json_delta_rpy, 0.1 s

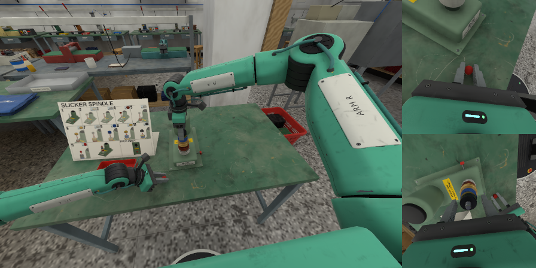R 603 0 192, 0 0 -100, -99 11 0, 60. L 494 105 18, 28 -65 -71, -92 -39 -1, 20. Base. Head -9 43. Camera 137 -11 610, 72 -11 -68, -15 -99 0

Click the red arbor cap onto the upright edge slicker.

{"left": {"grip": 0.00}}
